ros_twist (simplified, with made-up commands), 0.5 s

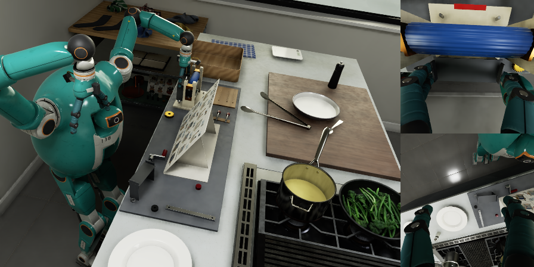R 277 -265 405, 0 0 -100, 0 100 0, 126, tips 0 -75 146, 12 74 147, -12 74 147. L 211 541 136, -1 1 -100, 21 -98 -1, 118, tips 0 68 146, 12 -67 147, -12 -67 147. Base. Camera 909 -946 1078, -28 73 -62, 90 43 10

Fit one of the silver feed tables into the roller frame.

right_twist: {linear: {x: 0.000, y: 0.000, z: 0.000}, angular: {x: 0.00, y: 0.00, z: 0.00}}
right_gripper: {position: 0.126}
right_thumb: {thumb_x: 0.000, thumb_y: 0.000, thumb_z: 0.000}
right_index: {index_x: 0.000, index_y: 0.000, index_z: 0.000}
right_middle: {middle_x: 0.000, middle_y: 0.000, middle_z: 0.000}
left_twist: {linear: {x: 0.001, y: 0.000, z: -0.020}, angular: {x: 0.00, y: 0.00, z: 0.00}}
left_gripper: {position: 0.103}
left_thumb: {thumb_x: 0.000, thumb_y: 0.000, thumb_z: 0.000}
left_index: {index_x: 0.000, index_y: 0.000, index_z: 0.000}
left_middle: {middle_x: 0.000, middle_y: 0.000, middle_z: 0.000}
cmd_vel: {linear: {x: 0.000, y: 0.000}, angular: {z: 0.000}}
